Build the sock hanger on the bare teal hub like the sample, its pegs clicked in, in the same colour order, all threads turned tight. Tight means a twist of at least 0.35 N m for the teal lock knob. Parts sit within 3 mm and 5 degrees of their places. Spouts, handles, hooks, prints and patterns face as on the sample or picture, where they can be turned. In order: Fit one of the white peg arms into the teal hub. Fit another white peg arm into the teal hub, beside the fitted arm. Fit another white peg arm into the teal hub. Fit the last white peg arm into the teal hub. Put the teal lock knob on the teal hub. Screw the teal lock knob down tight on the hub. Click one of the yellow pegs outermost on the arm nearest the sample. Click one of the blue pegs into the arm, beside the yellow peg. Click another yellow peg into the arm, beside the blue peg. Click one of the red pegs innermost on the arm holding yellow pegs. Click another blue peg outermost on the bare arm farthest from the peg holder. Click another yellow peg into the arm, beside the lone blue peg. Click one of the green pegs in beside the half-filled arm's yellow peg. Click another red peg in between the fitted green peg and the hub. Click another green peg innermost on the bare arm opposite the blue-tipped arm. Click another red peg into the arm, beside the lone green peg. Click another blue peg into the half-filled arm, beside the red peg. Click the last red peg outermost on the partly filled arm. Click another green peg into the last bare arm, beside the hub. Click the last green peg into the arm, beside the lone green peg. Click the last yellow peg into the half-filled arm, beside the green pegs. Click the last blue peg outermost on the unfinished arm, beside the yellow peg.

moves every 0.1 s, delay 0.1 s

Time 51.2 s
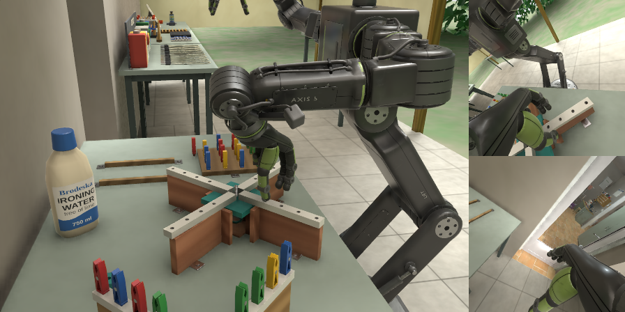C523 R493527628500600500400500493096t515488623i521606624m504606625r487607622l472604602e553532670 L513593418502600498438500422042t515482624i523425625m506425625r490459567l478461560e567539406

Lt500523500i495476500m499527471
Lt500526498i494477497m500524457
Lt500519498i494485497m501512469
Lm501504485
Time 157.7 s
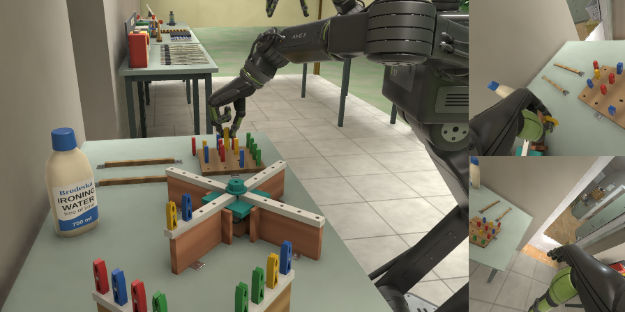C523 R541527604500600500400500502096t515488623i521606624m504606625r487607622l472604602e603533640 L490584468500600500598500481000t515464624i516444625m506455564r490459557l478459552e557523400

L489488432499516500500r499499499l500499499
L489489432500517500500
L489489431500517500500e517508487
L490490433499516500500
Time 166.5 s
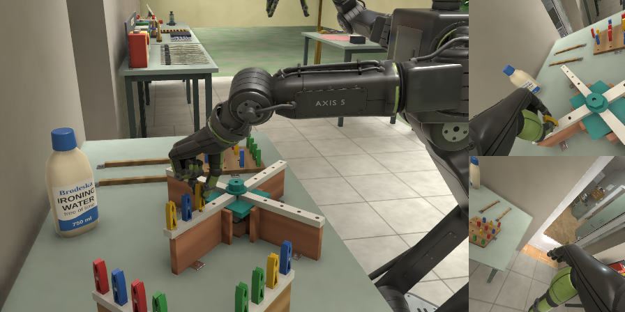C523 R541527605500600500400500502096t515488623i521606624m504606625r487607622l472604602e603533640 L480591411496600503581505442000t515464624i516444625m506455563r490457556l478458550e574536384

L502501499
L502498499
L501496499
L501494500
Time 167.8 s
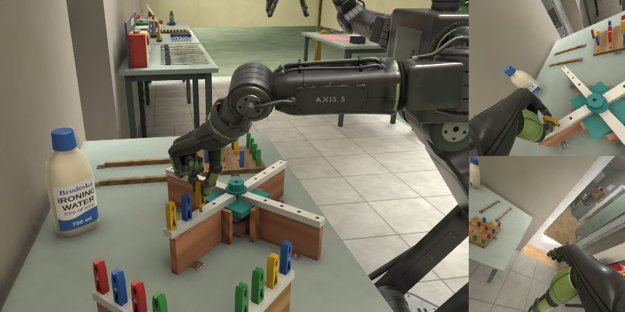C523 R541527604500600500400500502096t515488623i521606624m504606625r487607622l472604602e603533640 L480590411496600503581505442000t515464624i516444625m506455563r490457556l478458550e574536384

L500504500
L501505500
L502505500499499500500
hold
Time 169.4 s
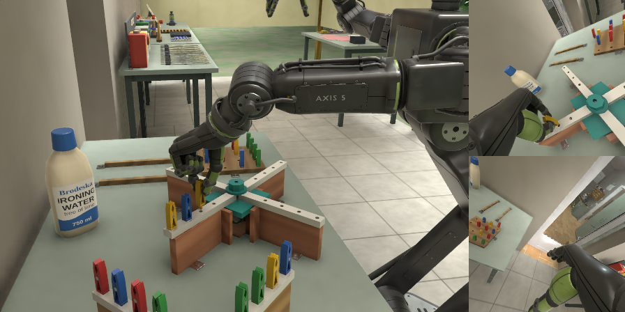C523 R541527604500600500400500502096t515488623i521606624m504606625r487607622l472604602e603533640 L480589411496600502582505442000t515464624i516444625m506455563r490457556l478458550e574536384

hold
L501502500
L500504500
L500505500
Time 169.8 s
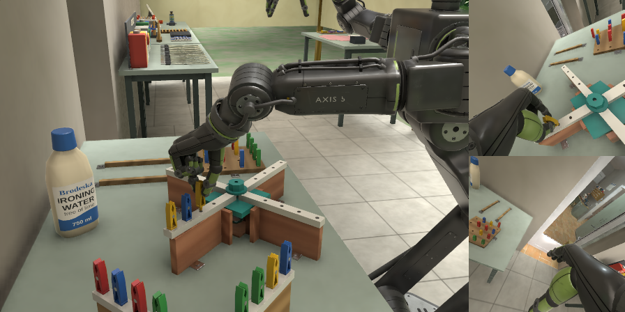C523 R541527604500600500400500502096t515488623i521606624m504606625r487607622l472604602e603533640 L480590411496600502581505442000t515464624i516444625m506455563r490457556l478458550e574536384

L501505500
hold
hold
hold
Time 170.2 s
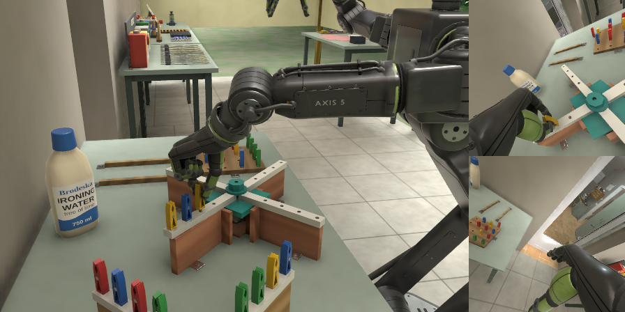C523 R541527605500600500400500502096t515488623i521606624m504606625r487607622l472604602e603533640 L480591411496600503581505442000t515464624i516444625m506455563r490457556l478458550e574537384

L502507499
L502511499
L502514498
L502516497
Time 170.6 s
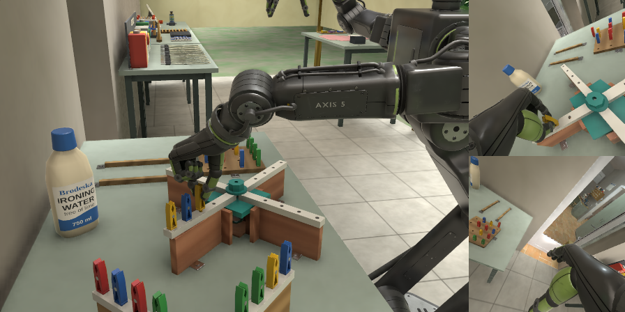C523 R541527605500600500400500502096t515488623i521606624m504606625r487607622l472604602e603533640 L480592411495600503581506442000t515463624i516444625m506455563r490457556l478458550e574537384

L502516497
hold
hold
L501505499t501491497i502509497
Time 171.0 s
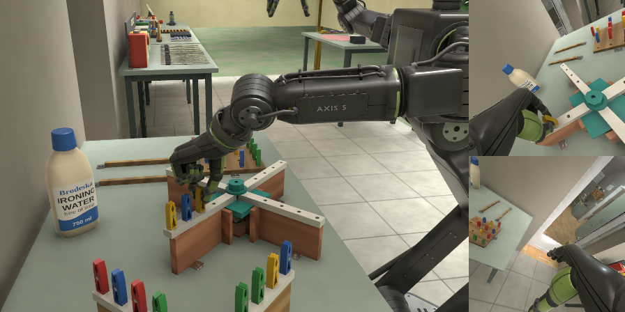C523 R541527605500600500400500502096t515488623i521606624m504606625r487607622l472604602e603533640 L480593411495600503581506442000t515463624i516444625m506455563r490457556l478458550e574538384

L501499500t499500500i500501500
L500497500t500502500i499498500
L501492500t500504500i499496500e501495500
L502476502t500505500i499494500m500500502r500501502l500501501e501489500
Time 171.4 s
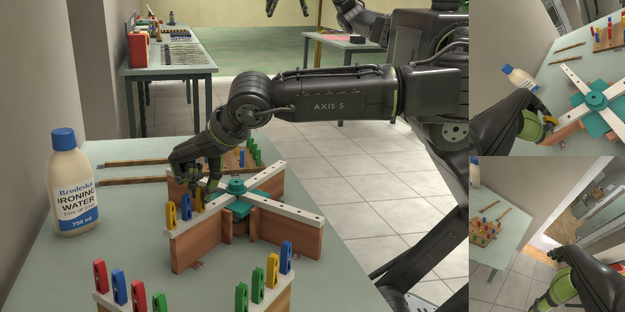C523 R540527604500600500400500502096t515488623i521606624m504606625r487607622l472604602e603533640 L479592411496600502581504442004t515467624i516441625m506455563r490457556l478458550e574537384

L503462509t500505500m500501506r500502506l501503503e502486500
L504467530500495500500t500503500i500496500m500501504r500501504l500501504e501484501
L504480552500489500500i500498500m500502505r500501503l501502504
L504496564500486499500m500501504r500501505l501501505
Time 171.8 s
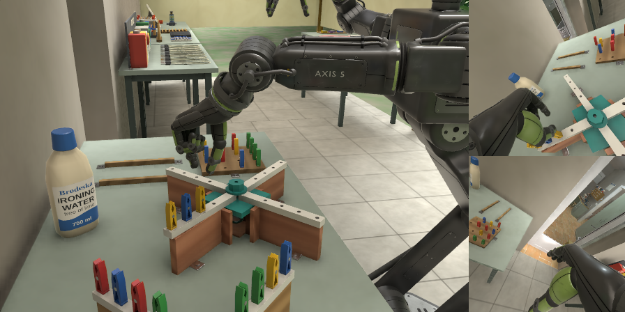C523 R541527604500600500400500502096t515488623i521606624m504606625r487607622l472604602e603533640 L481579423496600502585504448010t515471624i516436625m506456568r490459560l478460555e574530385

L504506568500484499500m500501504
L505511567500482499500r500500504l500499503e475486520
L506513566501482499500m500500502l500500502e469487527
L505512565501482500500m500499502e465490534
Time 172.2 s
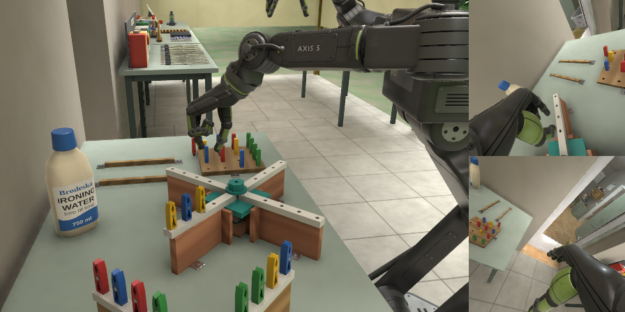C523 R541527605500600500400500502096t515488623i521606624m504606625r487607622l472604602e603533640 L483584453498600500596502471010t515471624i515435625m506457572r490460566l478461559e563525393

L506513566501482500500e461494542
L505513566501482499500e460497550
L504512565501482499500e462499557
L505513566501482499500e465503563
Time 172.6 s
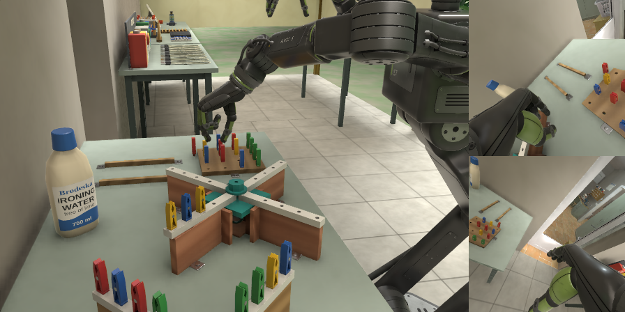C523 R541527605500600500400500502096t515488623i521606624m504606625r487607622l472604602e603533640 L485590482499600500600501498010t515471624i515435625m506457574r490460566l478461560e547523415

L505513564501483499500e471506566
L506514558500487499500e479508563
L506515552500491500500
L504518535501495500500
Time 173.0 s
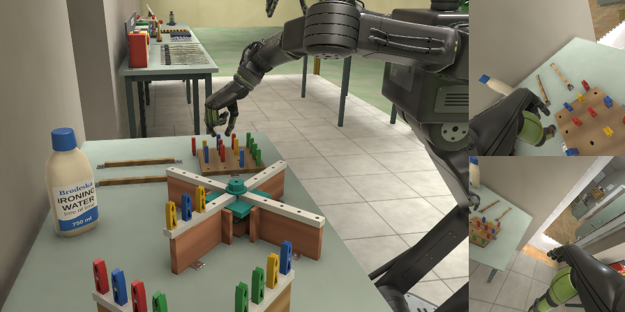C523 R541527605500600500400500502096t515488623i521606624m504606625r487607622l472604602e603533640 L487597508500600499598500518010t515471624i515435625m506457574r490460566l478461560e537526442

L502520518
L501513505
hold
hold
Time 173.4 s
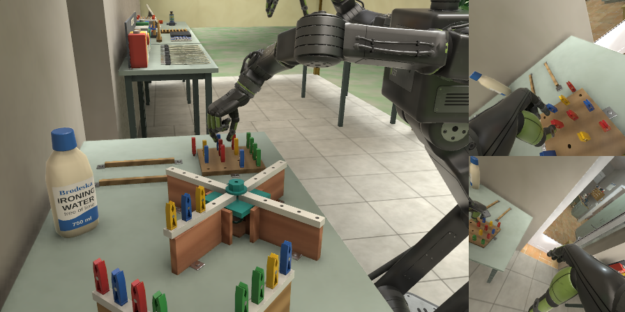C523 R541527604500600500400500502096t515488623i521606624m504606625r487607622l472604602e603533640 L488603513500600500598500519010t515471624i515435625m506457574r490460566l478461560e536531447

hold
hold
hold
hold
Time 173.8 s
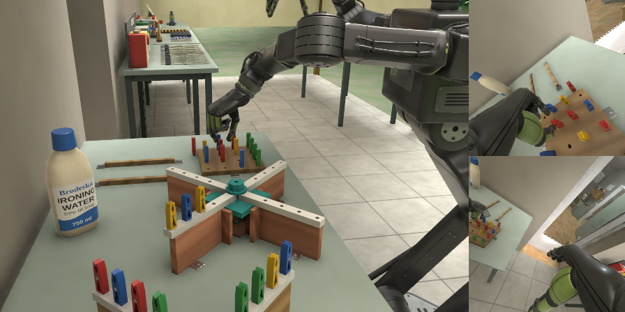C523 R541527605500600500400500502096t515488623i521606624m504606625r487607622l472604602e603533640 L488602513500600500598500519010t515471624i515435625m506457574r490460566l478461560e536531447

L500499498
hold
hold
hold
L501509499
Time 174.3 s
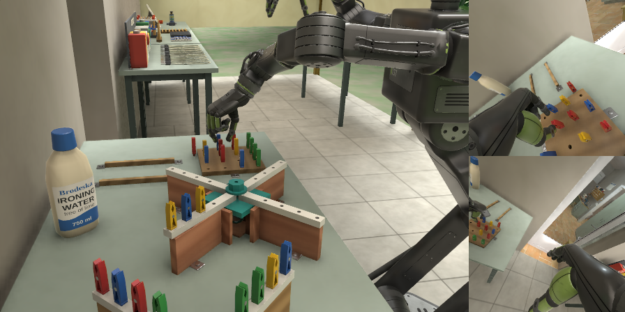C523 R541527605500600500400500502096t515488623i521606624m504606625r487607622l472604602e603533640 L488603513500600500598500519010t515471624i515435625m506457574r490460566l478461560e536531447

L501518499
L501519499t500495499i500504499l501500499
L501513500t500496500i500504500l501500500e499505507
L501507500e500501504
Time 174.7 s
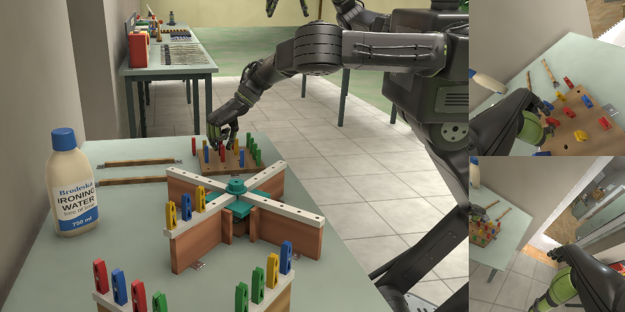C523 R541527605500600500400500502096t515488623i521606624m504606625r487607622l472604602e603533640 L488610513500600500598499519006t515468624i516438625m506457574r490460566l479461559e536535448

Re501499500 Lt500498501i500503501
Lt500497500i500504500
Lt500496500i501505500
Lt500495500i501506500
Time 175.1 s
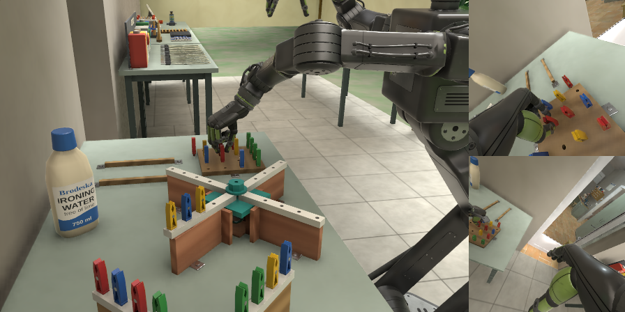C523 R541527605500600500400500502096t515488623i521606624m504606625r487607622l472604602e603533640 L487611513500600500598500519001t515465624i516442626m506456574r490460566l479461559e536535449

Lt500498499i500503499
Lt501491497i502510496m500500498r500500498l500499498
Lt502484494i503516493m500500497r500500497l500500497
Lt502482493i503517493m500500497r500500497l501500497
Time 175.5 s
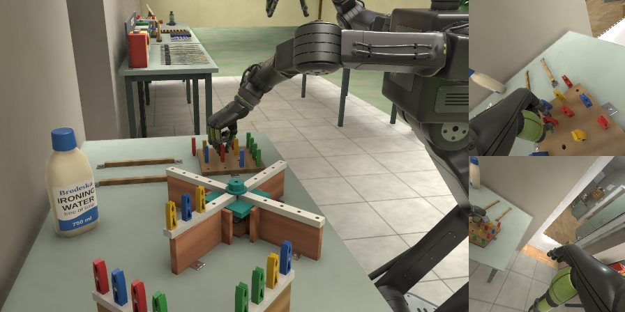C523 R541527605500600500400500502096t515488623i521606624m504606625r487607622l472604602e603533640 L487611513500600500598500519000t515465624i517444625m506456572r490460564l479461558e536535449

L501497499t502481493m500500497r500500497l501499497
L501488499m500500497r500500497l501499498
L501478495t502482494m500500497r500500497l500500498
L501475474500503500500i503517493m500500497r500500497l500500498
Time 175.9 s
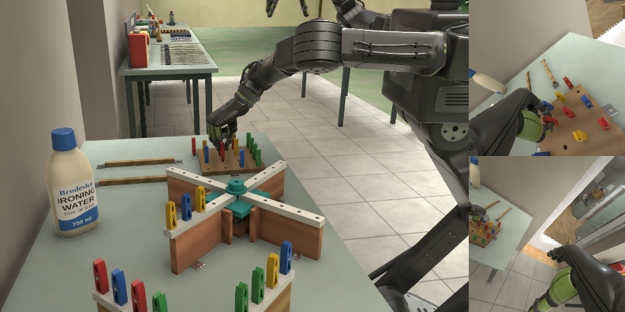C523 R541527605500600500400500502096t515488623i521606624m504606625r487607622l472604602e603533640 L487606512500600500598500519000t515464624i516444625m506456568r490460561l479460555e536532447

L501476452500507500500
L500479440500512500500m500500497r500499497l500499498e517484438
L500482437500517500500e524485436
L501484438500519500500m500500497e529491439
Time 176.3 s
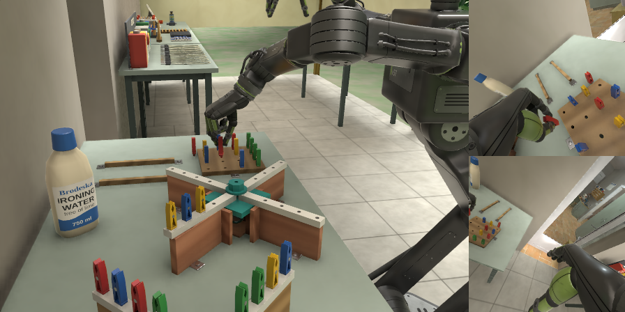C523 R541527604500600500400500502096t515488623i521606624m504606625r487607622l472604602e603533640 L487598492500600500600500505000t515463624i518444625m506456565r490459558l479460552e540527429

L501484440500518500500t503483494m500499498r500499499l500499499e533494444
L501485439499518500500
L500484439499519500500
L501485439500519500500t504483493r499499499
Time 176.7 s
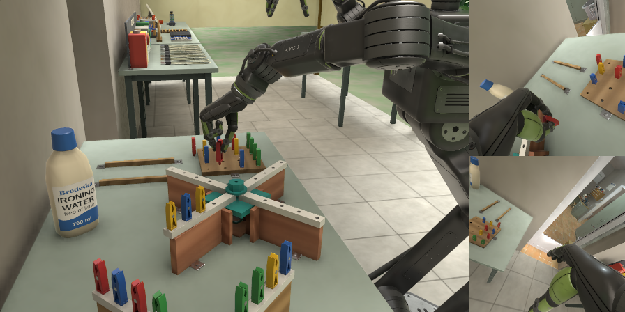C523 R541527605500600500400500502096t515488623i521606624m504606625r487607622l472604602e604533640 L487591462500600500596500474000t515463624i518444625m506455563r490458557l478459551e558524398

L500485438500518500500
L500486438499518500500
L500488439499519500500
L501495445499515500500
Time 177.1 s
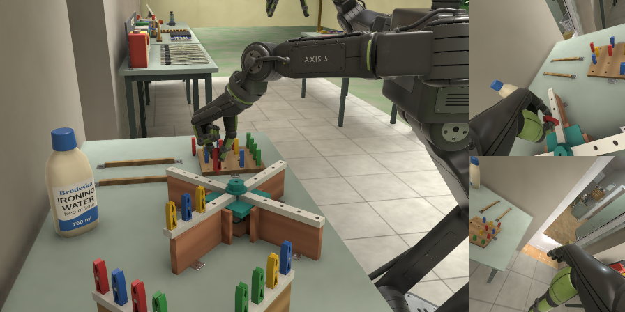C523 R541527604500600500400500502096t515488623i521606624m504606625r487607622l472604602e604533640 L486585436500600500586500449000t516463624i518444625m506455563r489458556l478458551e572529386

L501500451499511500500e512507492
L501506464
L501510477
L501507489
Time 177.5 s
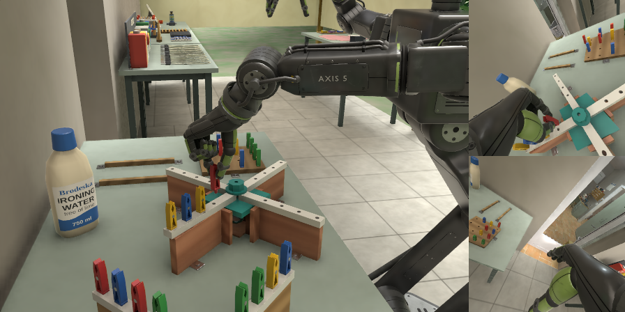C523 R541527604500600500400500502096t515488623i521606624m504606625r487607622l472604602e603533640 L486587419500600500581500441000t516463624i518444625m506455563r489458556l478458551e576532383

Lt505483494r500499500
L501499501
hold
L501499500
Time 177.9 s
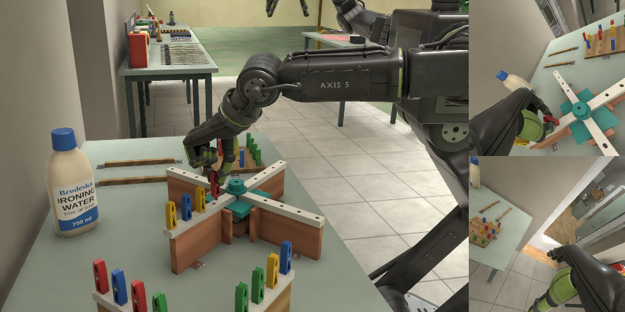C523 R541527604500600500400500502096t515488623i521606624m504606625r487607622l472604602e603533640 L486588418500600500581500441000t518464624i518444625m506455563r490457556l478458551e576532383

hold
L501499500
L501499501
hold
hold
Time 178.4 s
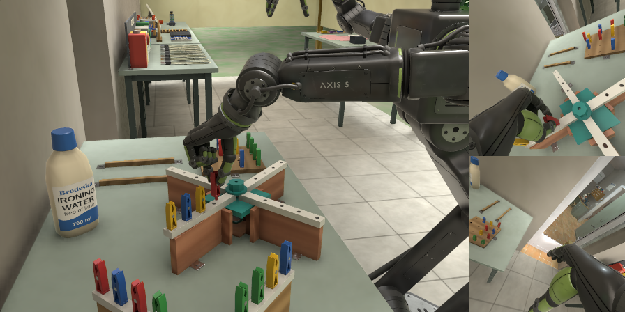C523 R541527604500600500400500502096t515488623i521606624m504606625r487607622l472604602e603533640 L486588418500600500581500441000t518464624i518444625m506455563r490457556l478458551e576532383

hold
L501501499501500503500
L501503498501500506500
L500504497501500505500
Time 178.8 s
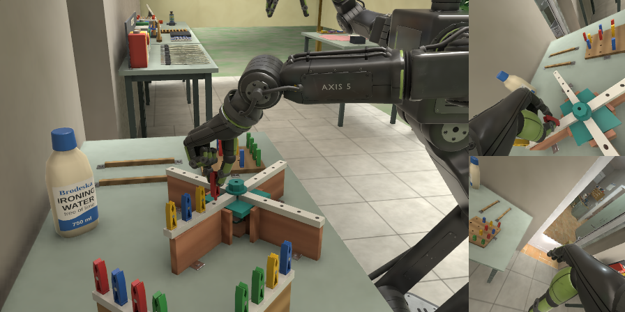C523 R541527604500600500400500502096t515488623i521606624m504606625r487607622l472604602e603533640 L486589418496600500580504441000t518464624i518444625m506455563r490457556l478458551e578533382

L499504498
L500504499
L501505501
hold
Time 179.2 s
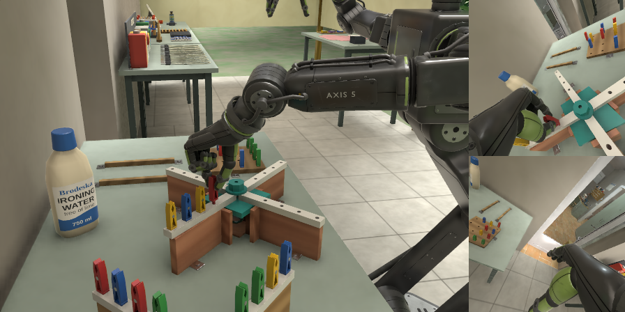C523 R541527604500600500400500502096t515488623i521606624m504606625r487607622l472604602e603533640 L485591418494600501580506441000t518464624i518444625m506455563r490457556l478458551e578534382

hold
hold
L502507498
L502511497
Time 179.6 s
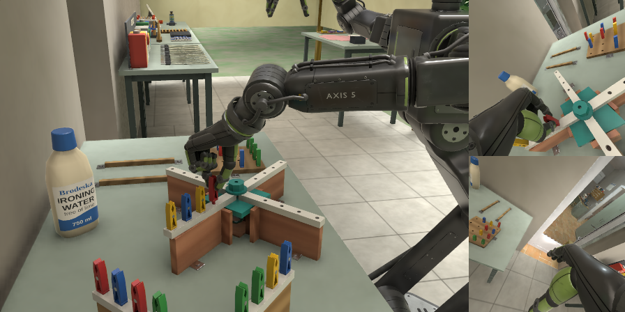C523 R541527605500600500400500502096t515488623i521606624m504606625r487607622l472604602e603533640 L485591418493600501580506441000t518463624i518444625m506455563r490457556l478458551e578534382

L502514497
L502516497
L502516497t499483494
hold
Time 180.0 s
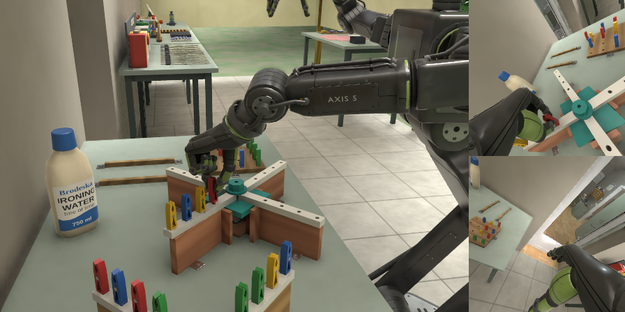C523 R541527605500600500400500502096t515488623i521606624m504606625r487607622l472604602e603533640 L485592418492600502580507441000t518462623i518442626m506455563r490457556l478458551e578535382

hold
hold
L505516495t500485494i501522491
L506517494t501484494
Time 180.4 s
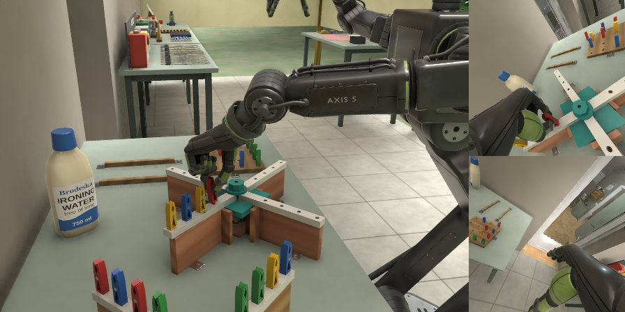C523 R541527605500600500400500502096t515488623i521606624m504606625r487607622l472604602e603533640 L485592418492600502580508441000t516460623i517441626m506455563r490457556l478458551e578535382

Lt501484494i503523491
L504515496
L503515496
hold
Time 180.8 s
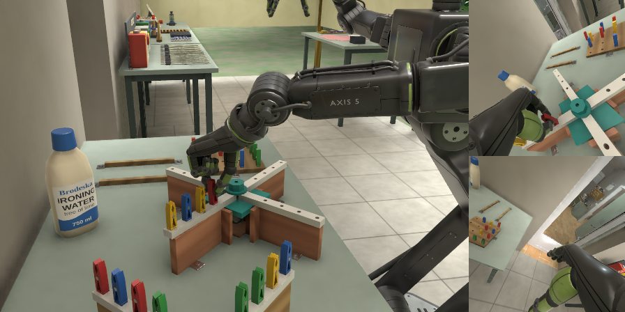C523 R541527605500600500400500502096t515488623i521606624m504606625r487607622l472604602e603533640 L486593418492600502580508441000t516460623i516441626m506455563r490457556l478458551e579536381

L503513495t501488496i503518494
L502506496t500496499i501506499
L502499498t500501500i500499500
L501496498t500503500i500497500
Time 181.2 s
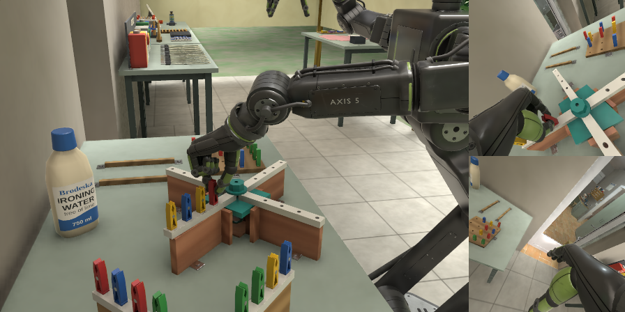C523 R541527605500600500400500502096t515488623i521606624m504606625r487607622l472604602e603533640 L486593418493600502580507441000t516461623i515440626m506455563r490457556l478458551e579536381

L501492499t500504500i499496499
L502477503t499507500i499495499m500502503r500501502l500501501e502490500
L504464511499499500500t499506501i499497500m500503505r500502506l501502505e501484501
L507471532499493500500i500499500m500501507r500501504l500501504
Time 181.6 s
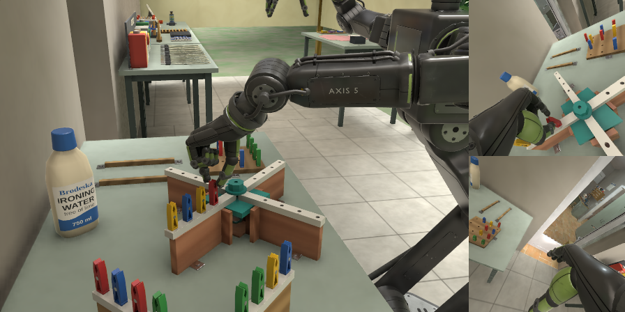C523 R541527604500600500400500502096t515488623i521606624m504606625r487607622l472604602e603533640 L486584419494600501581505441007t515468623i515435626m506457566r490458559l478460553e579531381

L509489553500486499500t500502501m500500504l500501503
L509502562501483499500m500500503r500500502l500500502
L509510562501481499500t500501500m500500502
L510514561501480498500m500500502r500500502l501500502e468497521
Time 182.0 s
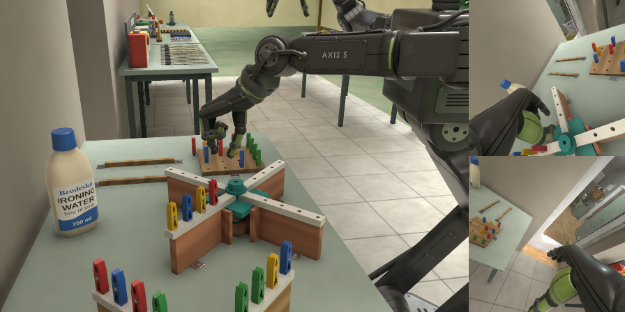C523 R541527605500600500400500502096t515488623i521606624m504606625r487607622l472604602e603533640 L490584444496600499592504462009t515470624i515435626m507458571r490459562l478460557e573526386

L511514563501480498500m500500502r500500502e461500528
L511514563501480499500m500500502r500500502l501500502e457497537
L510514564502479500500m500499502r500500502e454497547
L510515562502479499500e455500556
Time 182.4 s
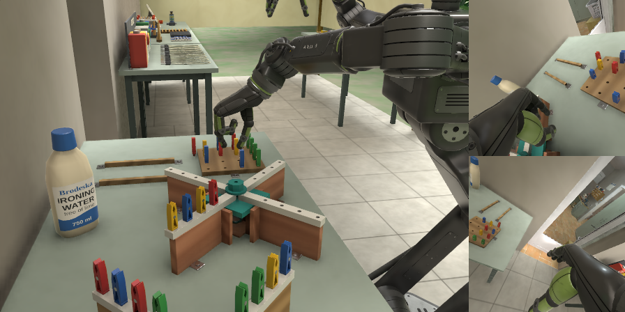C523 R541527605500600500400500502096t515488623i521606624m504606625r487607622l472604602e603533640 L495590472498600499600502492010t515471624i515435626m507458573r490459565l479461559e554526402

L511515562502480499500r500501501e459504561
L510515558501483499500e466507562
L509514551501487499500e475509556
L507515536501493499500
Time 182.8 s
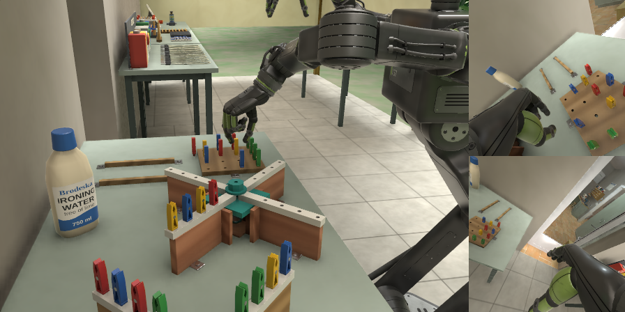C523 R541527605500600500400500502096t515488623i521606624m504606625r487607622l472604602e603533640 L499597498500600499599500517010t515471624i515435626m507457574r490460566l479460559e540528429

L505516521501498500500
L503512508
L501504501
hold
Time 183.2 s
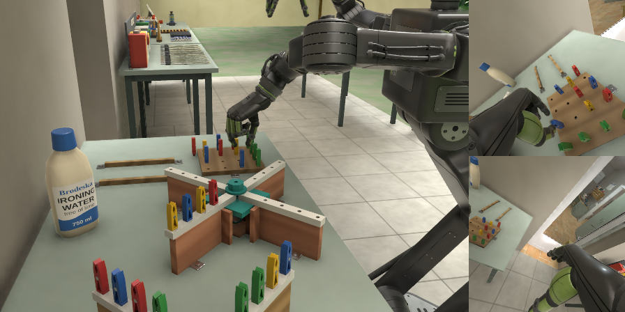C523 R541527605500600500400500502096t515488623i521606624m504606625r487607622l472604602e603533640 L500603503500600500598500519010t515471624i515435626m507457574r490460566l479460559e538532435

hold
L502509500
L502519500i500501500
L501519499t501495499i501506499
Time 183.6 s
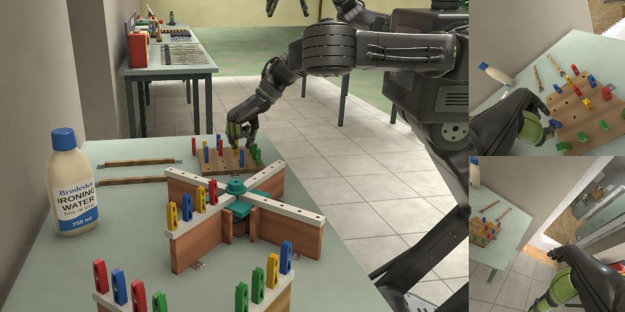C523 R541527605500600500400500502096t515488623i521606624m504606625r487607622l472604602e603533640 L501607504500600500598500519010t515471624i515435626m507457574r490460566l479460559e537535435

L500513499t500496500i500505500
L501507499i500505500
Lt500498501i500504501
Lt500497500i501505500
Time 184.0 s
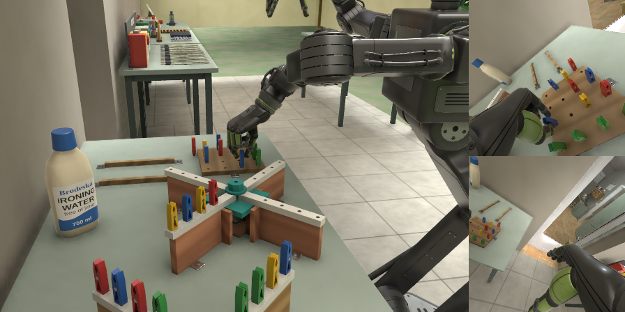C523 R541527605500600500400500502096t515488623i521606624m504606625r487607622l472604602e603533640 L501611504500600500598500519003t515467624i516441626m507457574r490460566l479460559e537537436

Lt500496500i501506500
Lt500499500i500503499
Lt501492498i501509497r500500499
Lt502485495i503515494m500500497r500500497l500500497
